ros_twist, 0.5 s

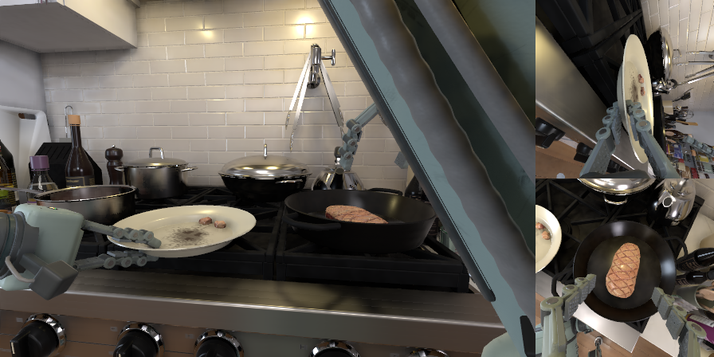R 374 -477 194, 43 -20 -88, -42 -91 0, 100. L 559 -141 63, 32 -88 -36, 13 -34 93, 12. Camera 141 -57 228, 78 -61 -14, -62 -79 0

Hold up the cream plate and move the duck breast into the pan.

right_twist: {linear: {x: 0.000, y: 0.000, z: 0.000}, angular: {x: 0.00, y: 0.00, z: 0.00}}
right_gripper: {position: 0.100}
left_twist: {linear: {x: -0.001, y: 0.000, z: -0.005}, angular: {x: 0.02, y: 0.01, z: -0.01}}
left_gripper: {position: 0.000}
